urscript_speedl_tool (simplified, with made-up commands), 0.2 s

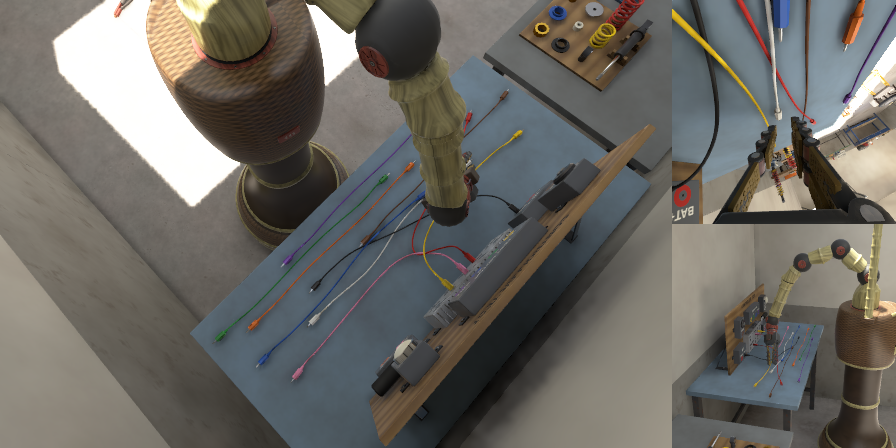R 313 987 439, 38 66 64, -61 -35 72, 24. Base. Camera 1046, -4 96 27, 100 4 0

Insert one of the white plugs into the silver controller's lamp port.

speedl(in_tool([-0.003, 0.001, 0.015, 0.00, 0.00, 0.00]), a=5)
rq_move(209)
set_base([0.000, 0.000, 0.00])
